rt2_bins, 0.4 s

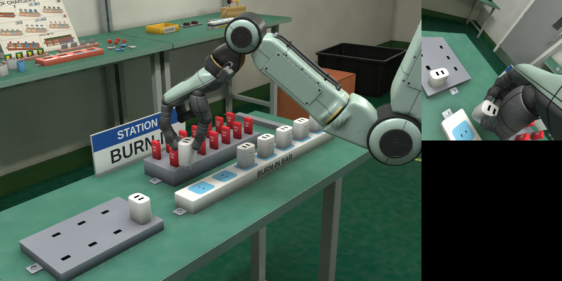R 592 104 137, 1 1 -100, 99 11 1, 24, tips 20 34 148, 31 77 150, 8 77 150, -13 52 67. Camera 119 976 540, 40 -84 -38, -91 -42 -3

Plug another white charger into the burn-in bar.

0 96 86 121 128 129 56 235 128 128 128 128 128 128 128 128 128 128 128 128
